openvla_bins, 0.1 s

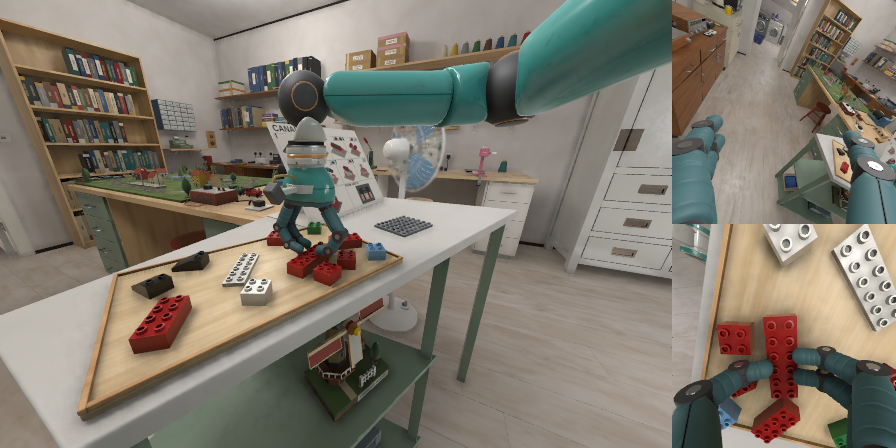R -43 51 388, 0 95 32, -88 -15 46, 18, tips 0 -19 129, 12 16 130, -12 16 130. L -332 -53 -389, -66 14 73, 54 -59 60, 126, tips 0 75 145, 12 -74 147, -12 -74 147. Base. Head -45 19. Camera 203, 0 -95 -32

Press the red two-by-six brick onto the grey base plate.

133 117 129 135 129 134 8 128 128 128 128 128 128 128 128 128 128 128 128 128 128 128 255 128 128 128 128 128 128 128 128 128 128 128 128 128 128
